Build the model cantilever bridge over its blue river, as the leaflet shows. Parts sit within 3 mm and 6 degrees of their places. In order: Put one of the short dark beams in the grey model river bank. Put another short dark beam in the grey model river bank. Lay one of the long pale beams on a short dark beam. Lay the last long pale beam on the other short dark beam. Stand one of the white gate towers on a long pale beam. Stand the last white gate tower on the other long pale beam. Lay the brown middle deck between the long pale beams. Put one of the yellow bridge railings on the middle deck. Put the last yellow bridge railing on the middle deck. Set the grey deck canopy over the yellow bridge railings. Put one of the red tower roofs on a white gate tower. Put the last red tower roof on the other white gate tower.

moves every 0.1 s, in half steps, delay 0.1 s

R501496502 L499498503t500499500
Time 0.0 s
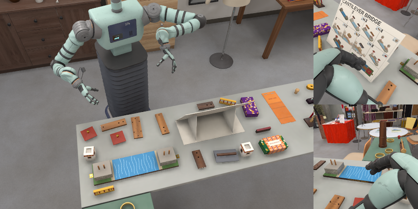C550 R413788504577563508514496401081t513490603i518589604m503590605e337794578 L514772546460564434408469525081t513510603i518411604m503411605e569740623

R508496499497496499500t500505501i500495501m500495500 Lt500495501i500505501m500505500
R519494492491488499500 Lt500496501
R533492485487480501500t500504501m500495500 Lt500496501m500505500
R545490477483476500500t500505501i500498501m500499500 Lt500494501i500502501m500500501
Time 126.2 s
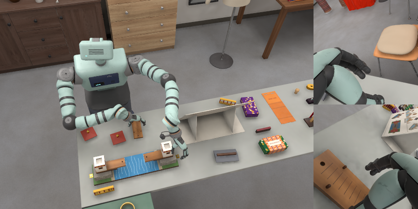C550 R468851497500600500598500518081t513492604i518587605m503587605e374813476 L528811421477595477413490549042t513488604i518434605m503434605e516769518

R498518501t500510500i500490500m500489500
R498512501t500503500i500498500m500496500
R499506503t500502500m500495500
Rt500514499i500493500m500497499
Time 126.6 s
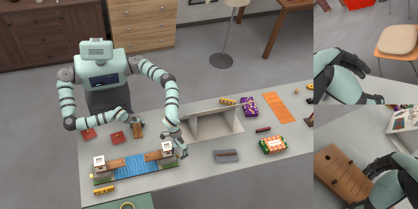C550 R467856497500600500598500518058t513505605i518575606m503575606e374816477 L528811421477595477413490549042t513488604i518434605m503434605e516769518

Rt501527496i500485499m500493499
Rt502535492i499479497m500490498
Ri499480498
Rt502531493m500489498
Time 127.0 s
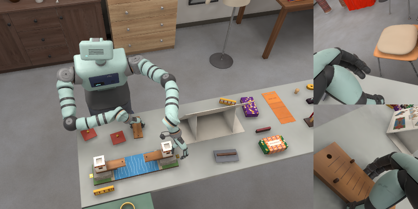C550 R468856497500600500598500518053t513508604i518574605m503574605e374816477 L528811421477595477413490549042t513488604i518434605m503434605e516769518

Rt502527495i500483499m501490499
Rt501521497i500487499m501492499
Rt501515499i500490500m501495500
R496494502t500510499i500494500m500496500 L499494507501500502500
R496480502t500507500i500496500m500497500 L508486519506498504500
R497460499t501508500i500495500m500496500 L520478533511496506500
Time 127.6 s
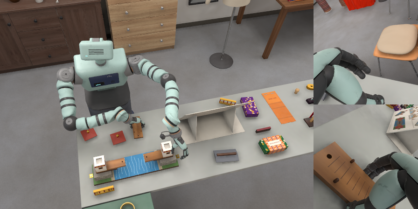C550 R467856497500600500598500518054t513508605i518574605m504575605e373816477 L528811421476595478413490549042t513488604i518434605m503434605e517769518

R500434489502508504500t501513499i500492500m500495500 L532484547512494513500
R500416474501516508500t502522497i499486500m500492499 L541496552509494518500
R500422459502524510500t502533493i499480498m500488498 L537508543509496516500
R502436447503532512500i499479498 L527514530508498510500
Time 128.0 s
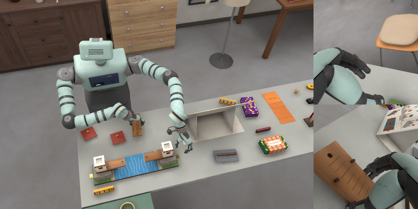C550 R467844494497600501599503512054t513508605i518574605m503575605e375806474 L535809430468594484413478544042t513488604i518434605m503434605e521767523

R500450442503534512500t502530493i500480498 L510510515
R498460442501534513500t502528495i500482499m500490499
R499466444500534511500t501524496i500485499m500492499 L495494504500500500500
R500470446499536507500t501519497i499488499m500493499 L497494503
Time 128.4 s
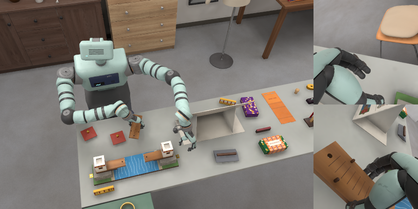C550 R468833482488599505598513487053t513508605i518574605m503574605e377793473 L539811433464593487414473543042t513488604i518434605m503434605e523769524

R500474446499536507500t501514499i499491500m500495500
R499476444496536506500t500511499i500493500m500496500
R499480444495536504500t500509499i500494500m500497500
R500482446495536504500t500511499i500493500m500496499
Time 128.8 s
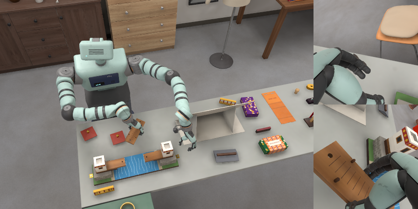C550 R468827469484598508590518461054t513508605i517574605m503575605e380786474 L539811433464592487414473543042t513488604i518434605m503434605e523769524

R498482447494536502500t501517498i500490500m500494499
R499486449494536500500t501524497i500485500m501491499
R499488449493536499500t501524496i500485499
R499488449493534499500
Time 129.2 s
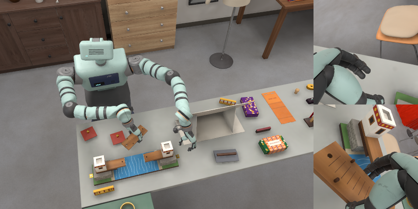C550 R469824457484598510576518437054t513508604i518574605m503575605e383781476 L539811433464592487414473543042t513488604i518434605m503434605e523769524

R497490450492534497500i499485499m500491499
R497492450491536495500
R497494450491536493500t501520497i499487499m500492499
R497496451491534493500t501518498i499489500m500493499
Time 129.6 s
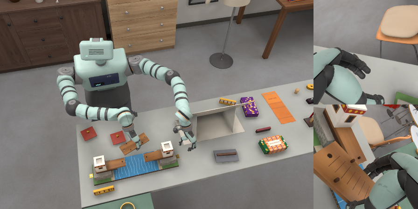C550 R469823443490599508553512416054t513508604i518574605m504575605e388779478 L539811433464592487414473543042t513488604i518434605m503434605e523769524

R497500451491534493500t501515499i500490500m500494500
R496506454490534491500t501513499i500492500m500495500
R497516460490528491500t501512499
R495524467493522492500t501514499
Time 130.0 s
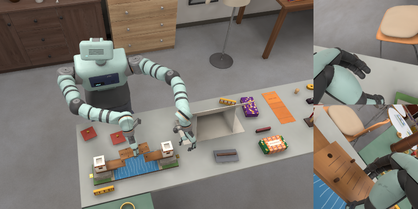C550 R469824432497600503530504405054t513508605i518574605m503575605e392781480 L539811433464592487414473543042t513488604i518434605m503434605e523769524

R496524484496514495500t501520498i499487500m500492499
R497520497t501523497i499485500m500491499
R497510503t501524496i499484499
Rt501525496i500484499m500491499
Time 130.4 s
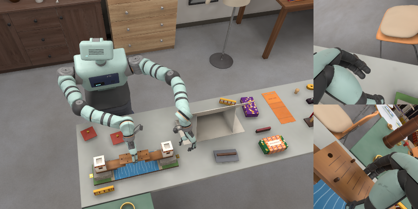C550 R469829428500600501522501402054t513508605i517574606m503574605e394783480 L539811433464592487414473543042t513488604i518434605m503434605e523769524

Rt501526495i500483498m500490498
hold
Ri500484499m500491499
Rt501523496i500486499m501492499
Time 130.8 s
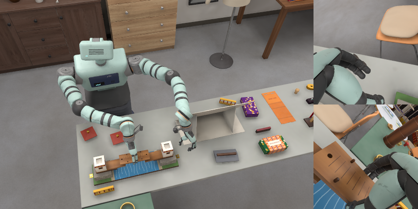C550 R469830429500600501522501403053t513508605i518574605m503574605e394784480 L539811433464592487414473543042t513488604i518434605m503434605e523769524

Rt500519498i500489500m501494500
R495496504t500515499i500491500m500495500
Rt500513499i500493500m500496500
Rt500511499
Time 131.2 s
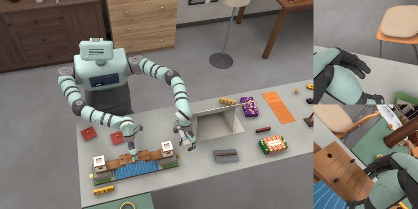C550 R469830429500600501522501403054t513508605i518574605m504575605e393784480 L539811433464592487414473543042t513488604i518434605m503434605e523769524

Rt501514499i499492500m500495499
Rt501520498i499488500m500492499
R497500503t502525496i499484499m500491499
R497504503499500503500m500491499
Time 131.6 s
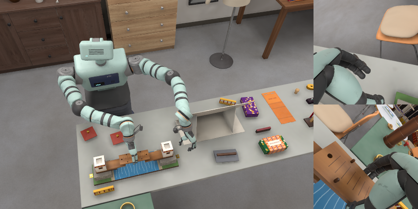C550 R469830429500600501522501403054t513508605i518574605m503574605e393784480 L539811433464592487414473543042t513488604i518434605m503434605e523769524

R497506503498500505500
R499506503
R497504503499502503500
Rt501521497i500486500m500492499
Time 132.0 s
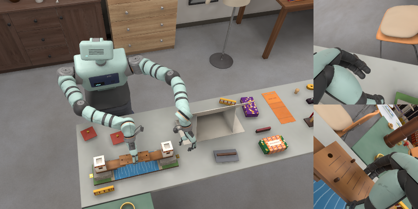C550 R469832429497600500522501402054t513508605i517574605m503574605e395785481 L539811433464592487414473543042t513488604i518434605m503434605e523769524

R497496503t501519497i500488499
Rt500517498i500489500m500493499
Rt500516498
R497496503499498498500t500516498i500490500m500494499
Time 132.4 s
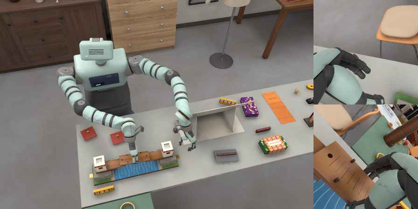C550 R469832429497600500521500402054t513508605i518574605m503574605e396785481 L539811433464592487414473543042t513488604i518434605m503434605e523769524

R495498504500498496500t500515499i500491500
R494500502i500490500
R496502502t501517498i500489500
R497506503t501522496i500486499m501492499
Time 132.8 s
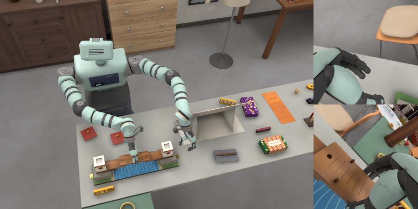C550 R469833429498600500522500403054t513507605i518574605m503574605e394785480 L539811433464592487414473543042t513488604i518434605m503434605e523769524

R497508503500498500500t501526495i500484499m501491499
R497506503
R497502503t501524496i499485499m500491499
Rt501521497i499487499m500492499
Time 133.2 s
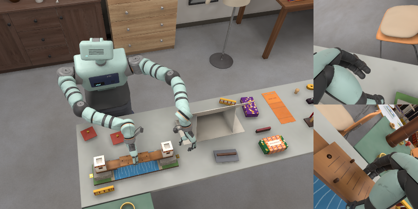C550 R469835429498600500523500403053t513508604i518574605m504574605e394786480 L539811433464592487414473543042t513488604i518434605m503434605e523769524

Rt501518498i499489500m500494500
Rt501514499i500491500m500495500
Rt501510499i500494500m500496500
Rt500503500i500498500m500498500
Rt500499500i500501500m500500499
Rm500501500
Rt500499500i500502500m500502500
Rt500498500i500502500m500503500
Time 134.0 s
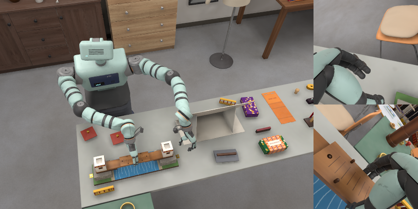C550 R469835429498600500523500403058t513506604i518576605m503576605e394787480 L539811433464592487414473543042t513488604i518434605m503434605e523769524

Rt500493500i500505500m500505500
Rt500488500i500510500m500510500
Rt500488500i500508500m500510500
Ri500505499m500506500
Rm500501500
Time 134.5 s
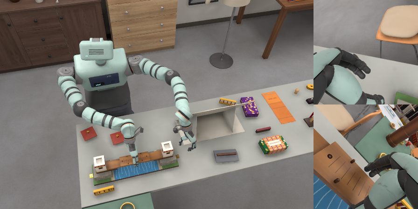C550 R469835429498600500523500403078t512495605i518586605m503585605e394787480 L539811433464592487414473543042t513488604i518434605m503434605e523769524

hold
R495494504
R495480504
R495462504i500503499
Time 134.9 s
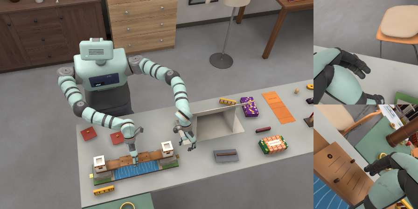C550 R469835429498600500523500403080t512492604i518583606m503586605e394786480 L539811433464592487414473543042t513488604i518434605m503434605e523769524

R487450512500502494500
R477446522501502487500
R470458534501504480500
R468474543502506478500
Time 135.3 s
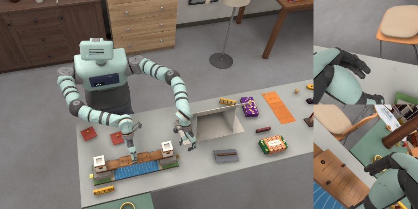C550 R467825432505600500522499402080t512492604i518583606m503586605e384780476 L539811433464592487414473543042t513488604i518434605m503434605e523769524

R469484551502506478500t500501500
R471490557501508476500e440490485
R474494564501510476500
R477496572501510476500
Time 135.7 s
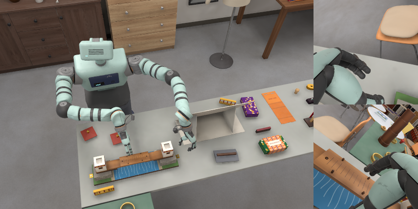C550 R462822441521598499517495402079t513493604i518583606m503586605e373778473 L539811433464592487414473543042t513488604i518434605m503434605e523769524

R480500577503508475500
R484504582503506475500
R488506583504502479500
R491508579505500481500
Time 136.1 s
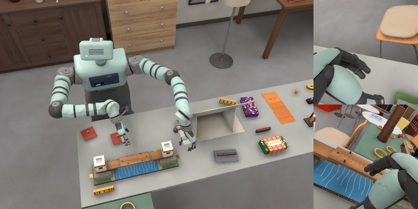C550 R458823460541591498509493401079t513493604i518584606m503586605e364778472 L539811433464592487414473543042t513488604i518434605m503434605e523769524

R497510566505498485500
R499510550504498490500
R499506529504498494500
hold
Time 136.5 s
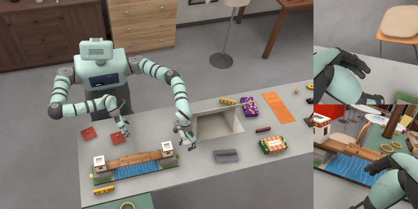C550 R458825472549587500509495401079t513493604i518584606m503586605e364780471 L539811433464592487414473543042t513488604i518434605m503434605e523769524

hold
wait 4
R498496501
hold
hold
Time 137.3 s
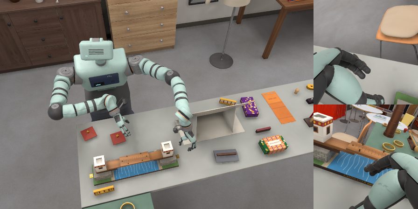C550 R458825473550586502510496401079t513493604i518584606m503586605e364781471 L539811433464592487414473543042t513488604i518434605m503434605e523769524

B500499499
B501493491
B503480476
B505467459
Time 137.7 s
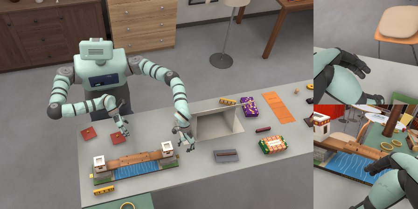C550 R455825471550587500508496400079t513493604i518584606m503586605e361781471 L535811430463592487415472544042t513488604i518434605m503434605e521769522

R483498496499500498500 B505456446
B506449438
B506447436
B505450438
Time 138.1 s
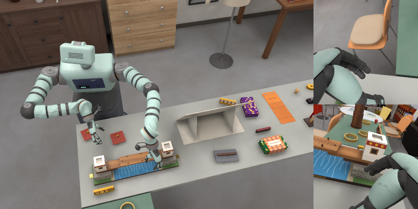C550 R413825458550586492491496400079t513493604i518584606m503586605e326781474 L485811403463593494423473558042t513488604i518434605m503434605e492768499

B505456445
B504466457
B503478473
B501491489
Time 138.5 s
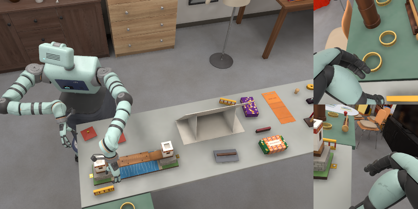C550 R376825453548586484476496403079t513493604i518584606m503586605e291781482 L439811388463593500433473569042t513488604i518434605m503434605e458768481

hold
hold
hold
hold
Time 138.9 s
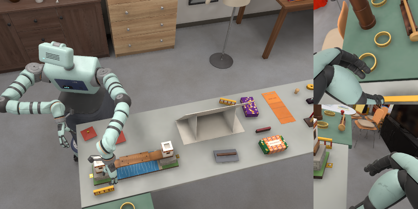C550 R376825453547587484475495403079t513493604i518584606m503586605e287781484 L439811388462592500434472570042t513488604i518434605m503434605e454769479

hold
hold
hold
hold
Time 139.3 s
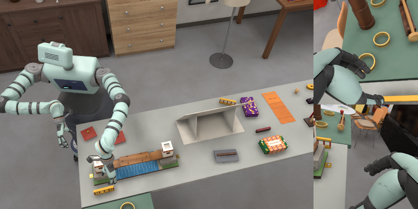C550 R375825453548587484475496403079t513493604i518584606m503586605e286781484 L437811388462593500434473570042t513488604i518434605m503434605e454769479

hold
Rt500505500i500501499m500497500 L486502502501506493500
Rt500511500i500495499m500491500 L472510501502512484500
Rt500513500i500492499m500488500 L464516497502518478500
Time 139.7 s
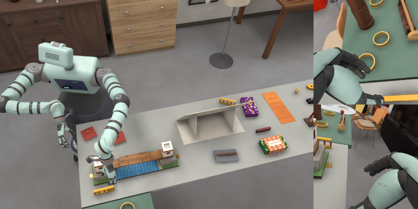C550 R376825453547587484475495403076t513496604i518583606m503585605e287781484 L436812388465594502435474571042t513488604i518434605m503434605e453769478

Rt500513500m500488500 L461520499502522473500
Rt500506500i500492499m500488500 L461522501501524471500
Rt500506500i500495500m500495500 L461522501501524471500
Rt500504500i500494500m500495500 L464522502502524473500
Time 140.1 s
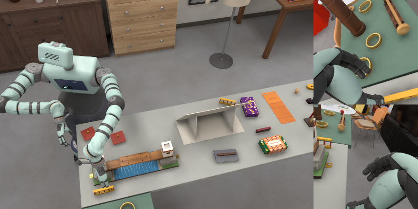C550 R376825453547587484475496403051t513508604i518573605m503570605e287781484 L429818387486599508444486581042t513488604i518434605m503434605e446769475

Rt500501500i500498500m500499500 L467522503502524473500
Rt500507500i500495500m500497500 L468524502502524473500
Rt500501500i500498500 L471526503502524473500
Rt500507500i500495500m500497500 L472532505501524471500
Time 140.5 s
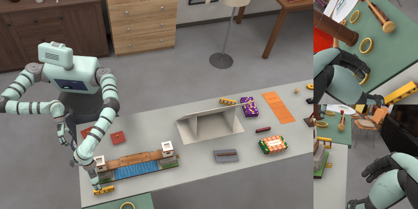C550 R376825453547587484475496403041t513514604i517567605m503567605e287781484 L422825386511599510460495591042t513488604i518434605m503434605e438771472

Rt500498500i500499500m500499500 L476540503502524473500
Rm500501500 L482552503502520478500
Rm500501500 L486560503500514485500
L493548505
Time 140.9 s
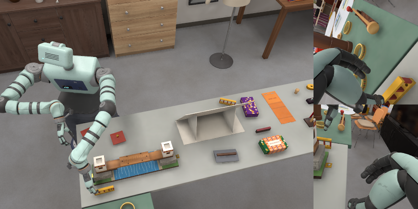C550 R375825453547587484475496403041t513513604i517566605m503567605e287781484 L418836386529595508473500596042t513488604i518434605m503434605e434776470

L498528505499502498500
L500510504
hold
hold
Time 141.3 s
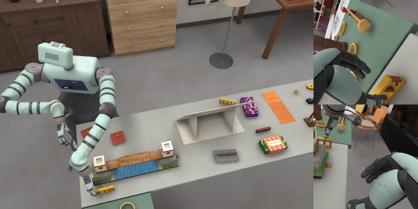C550 R376825453547587484475495403042t513512604i517566605m503567605e287781484 L418840387530595508474500597042t513488604i518434605m503434605e434778470

hold
L502512504t500496500i500503500m500503500
L502524504t500491500i500508500m500508500
L500526504t500487500i500512500m500512500
L500520504t500488500i500512500m500512500
